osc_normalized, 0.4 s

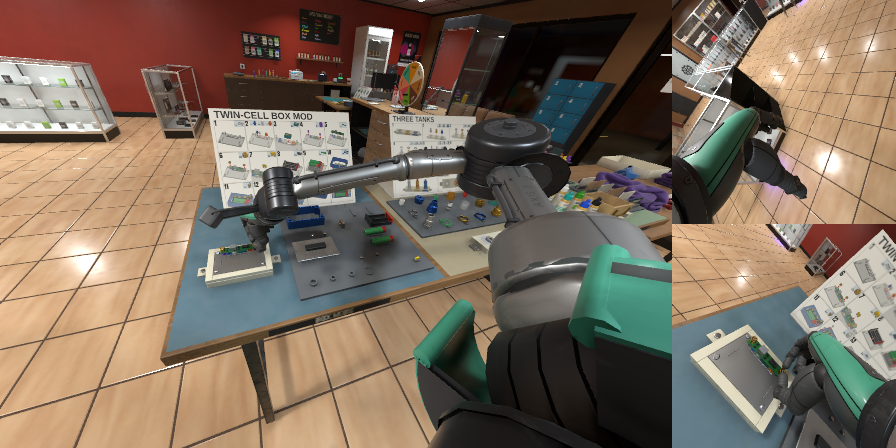R 534 -195 36, 5 1 -100, 100 -4 5, 1, tips 18 35 106, 18 58 108, 6 44 72, -10 41 65, -22 40 58. L 477 360 297, 0 0 -100, -85 -53 0, 96, tips 15 12 123, 21 -106 124, 4 -106 125, -13 -107 122, -28 -104 102. Base. Head -40 30. Camera 130 -58 400, 59 -56 -59, -64 -76 9

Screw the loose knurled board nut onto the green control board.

[0.000, 0.000, 0.000, 0.000, 0.000, 0.000, 0.98, -0.067, 0.014, -0.001, 0.059, -0.023, -0.001, 0.000, 0.000, 0.000, 0.000, 0.000, 0.000, 0.000, 0.000, 0.000, 0.000, 0.000, 0.000, 0.000, 0.000, 0.000, -1.00, 0.000, 0.000, 0.000, 0.000, 0.000, 0.000, 0.000, 0.000, 0.000, 0.000, 0.000, 0.000, 0.000, 0.000, 0.000, 0.000, 0.000, 0.000, 0.000, 0.000]
